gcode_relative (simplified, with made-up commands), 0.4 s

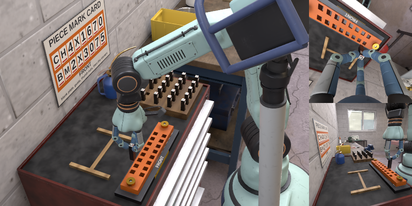R 327 178 152, 1 -1 -100, -1 100 -1, 11, tips 0 -12 146, 13 7 146, -13 7 146. Base. Camera -55 838 933, 32 -70 -64, -92 -40 -2

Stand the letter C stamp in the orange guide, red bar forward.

G91 G1 X-4.9 Y13.0 Z-23.8 A0.0 B0.0 C0.0 S0.0
